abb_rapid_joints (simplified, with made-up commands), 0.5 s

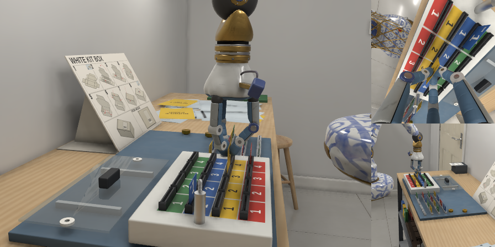R joints -46 28 -20 115 15 39 17, 419 206 123, 0 0 -100, 100 1 0, 0, tips 0 -8 146, 6 4 146, -6 4 146. Torso joints 521. Base. Camera 360 818 298, 21 -95 -21, -97 -22 2
MoveAbsJ [-45.9,28.0,-19.5,114.9,14.6,39.3,16.5], v10, fine, tool0;
g_MoveTo 0.0;
Set_thumb [0.0,-7.8,146.2];
Set_index [5.5,4.0,146.3];
Set_middle [-6.1,4.1,146.0];
Set_torso [520.8];
Set_base [0.0,0.0,0.0];

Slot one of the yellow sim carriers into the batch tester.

MoveAbsJ [-48.9,31.8,-20.0,110.9,17.5,39.6,18.1], v80, fine, tool0;
g_MoveTo 0.6;
Set_thumb [0.0,3.4,140.0];
Set_index [-6.5,-6.0,138.3];
Set_middle [6.9,-3.9,138.0];
Set_base [-0.1,0.1,0.0];
